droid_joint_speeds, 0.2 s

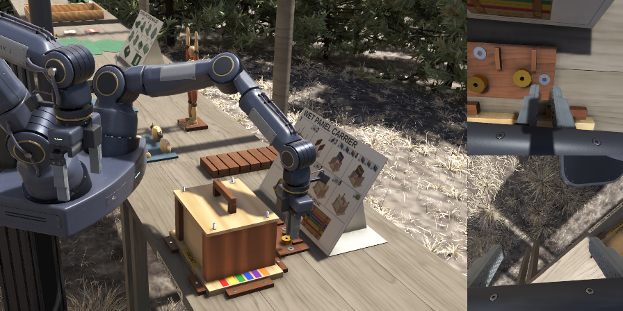R joints -15 -17 -28 115 -28 76 -7, 269 -372 1141, 0 0 -100, 0 100 0, 110. L joints -3 79 21 52 -46 63 -107, 621 49 841, 0 0 -100, 63 -78 0, 15. Torso joints 592. Base. Camera 800 -1221 1629, -24 88 -41, 96 27 2

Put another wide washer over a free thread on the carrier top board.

[0.00, 0.00, 0.00, 0.00, 0.00, 0.00, 0.00, 0.00, 0.00, 0.01, -0.02, 0.03, -0.02, -0.05, 0.00, 0.87, 0.000, 0.000, 0.000, 0.00]
